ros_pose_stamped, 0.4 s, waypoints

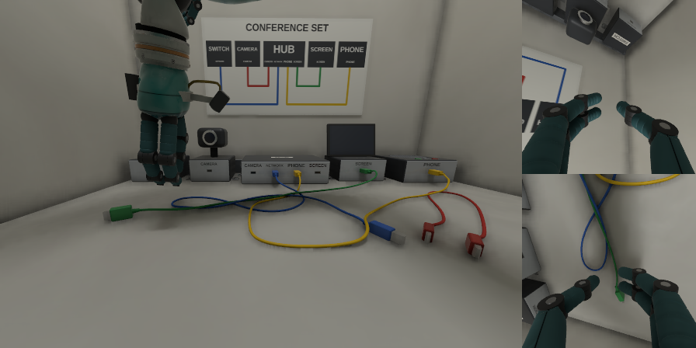R 498 7 929, 28 6 -96, -94 24 -25, 26, tips 0 -22 146, 12 21 147, -12 21 147. L 677 -3 1247, 77 15 -62, -18 98 1, 20, tips 0 19 146, 12 -18 147, -12 -18 147. Base. Head -20 12. Camera 186 -32 983, 92 -34 -21, -34 -94 0
right_pose: {position: {x: 0.4983, y: 0.0073, z: 0.9294}, orientation: {x: -0.613, y: 0.777, z: -0.063, w: 0.127}}
right_gripper: {position: 0.0258}
right_thumb: {thumb_x: 0.0000, thumb_y: -0.0220, thumb_z: 0.1457}
right_index: {index_x: 0.0115, index_y: 0.0208, index_z: 0.1466}
right_middle: {middle_x: -0.0115, middle_y: 0.0211, middle_z: 0.1469}
left_pose: {position: {x: 0.6769, y: -0.0035, z: 1.2473}, orientation: {x: -0.082, y: 0.897, z: 0.044, w: 0.433}}
left_gripper: {position: 0.0203}
left_thumb: {thumb_x: 0.0000, thumb_y: 0.0192, thumb_z: 0.1455}
left_index: {index_x: 0.0115, index_y: -0.0182, index_z: 0.1470}
left_middle: {middle_x: -0.0115, middle_y: -0.0183, middle_z: 0.1470}
base: {forward: 0.0000, left: 0.0000, turn_left: 0.000}
head: {pan: -0.350, tilt: 0.211}

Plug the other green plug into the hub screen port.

right_pose: {position: {x: 0.4939, y: 0.0738, z: 0.9118}, orientation: {x: -0.713, y: 0.682, z: -0.100, w: 0.128}}
right_gripper: {position: 0.0257}
right_thumb: {thumb_x: 0.0000, thumb_y: -0.0218, thumb_z: 0.1450}
right_index: {index_x: 0.0115, index_y: 0.0211, index_z: 0.1470}
right_middle: {middle_x: -0.0115, middle_y: 0.0209, middle_z: 0.1472}
left_pose: {position: {x: 0.6767, y: -0.0035, z: 1.2465}, orientation: {x: -0.081, y: 0.897, z: 0.044, w: 0.433}}
left_gripper: {position: 0.0204}
left_thumb: {thumb_x: 0.0000, thumb_y: 0.0192, thumb_z: 0.1460}
left_index: {index_x: 0.0115, index_y: -0.0184, index_z: 0.1471}
left_middle: {middle_x: -0.0115, middle_y: -0.0184, middle_z: 0.1471}
base: {forward: 0.0001, left: -0.0001, turn_left: 0.000}
head: {pan: -0.349, tilt: 0.211}
